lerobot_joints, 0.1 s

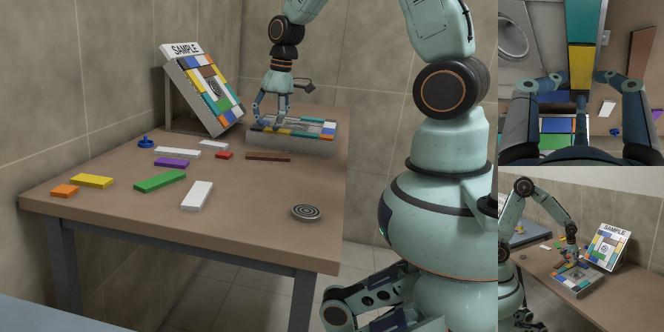R joints 27 13 119 12 36 -97, 361 -178 69, 7 1 -100, 47 88 4, 46, tips 0 -31 147, 27 16 147, -26 15 147. Torso joints 214. Base. Camera 165 847 328, 23 -91 -36, -96 -26 6
{"j1.pos": 26.6, "j2.pos": 13.5, "j3.pos": 119.3, "j4.pos": 11.6, "j5.pos": 35.5, "j6.pos": -97.4, "grip.pos": 32, "thumb_x.pos": 0.0, "thumb_y.pos": -31.3, "thumb_z.pos": 146.9, "index_x.pos": 27.1, "index_y.pos": 15.8, "index_z.pos": 146.7, "middle_x.pos": -25.6, "middle_y.pos": 15.1, "middle_z.pos": 146.6, "t1.pos": 213.6, "forward.pos": 0.0, "left.pos": 0.0, "turn_left.pos": 0.0}

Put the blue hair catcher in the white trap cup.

{"j1.pos": 23.6, "j2.pos": 14.7, "j3.pos": 113.2, "j4.pos": 6.1, "j5.pos": 43.3, "j6.pos": -88.9, "grip.pos": 32, "thumb_x.pos": 0.0, "thumb_y.pos": -31.4, "thumb_z.pos": 146.8, "index_x.pos": 26.9, "index_y.pos": 15.6, "index_z.pos": 146.7, "middle_x.pos": -26.4, "middle_y.pos": 15.0, "middle_z.pos": 146.9, "t1.pos": 213.6, "forward.pos": -0.1, "left.pos": -0.1, "turn_left.pos": 0.0}
